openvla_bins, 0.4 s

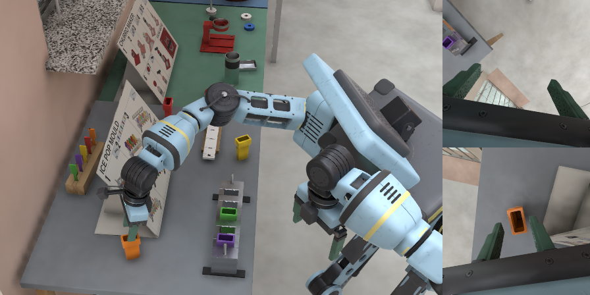R -250 224 1507, -22 76 61, -34 -65 68, 43. L 205 191 1202, -2 73 68, 55 58 -61, 110. Base. Camera 1316, 2 -73 -68

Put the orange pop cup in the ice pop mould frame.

128 145 145 128 129 129 99 128 128 128 128 128 128 255 128 128 128
